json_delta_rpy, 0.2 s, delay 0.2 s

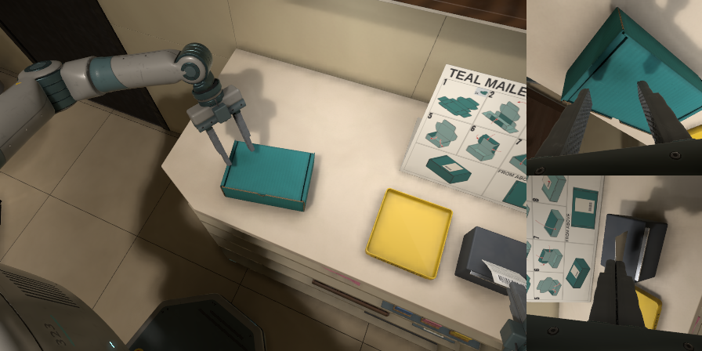R 624 -551 177, 73 16 -66, -65 -14 -75, 0. L 579 109 110, -14 -43 -89, 95 -33 1, 60. Base. Camera 282 -291 934, 31 33 -89, 61 -79 -9

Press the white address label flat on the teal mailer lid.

{"right": {"position": {"x": -11.8, "y": 36.8, "z": 4.4}, "rotation": {"roll": -1.1, "pitch": 5.8, "yaw": 0.9}}, "left": {"position": {"x": 1.0, "y": 0.6, "z": 1.2}, "rotation": {"roll": -0.7, "pitch": 0.2, "yaw": 0.8}}, "base": {"forward": -0.3, "left": 0.1, "turn_left": 0.0}}
